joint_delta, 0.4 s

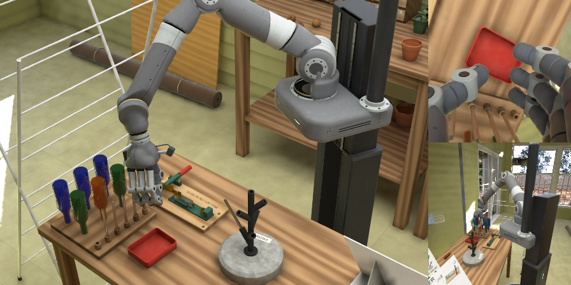R joints 29 53 32 96 -19 47 -64, 628 44 196, -3 36 -93, 64 72 26, 24, tips 0 -25 176, 30 23 178, 0 22 178, -30 23 178. Torso joints 869. Base. Camera 955 1439 1388, -29 -76 -58, -93 38 -3

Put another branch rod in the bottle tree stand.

R457492471476432426472501t500500500i500500500m500501501r500500501 B500500500
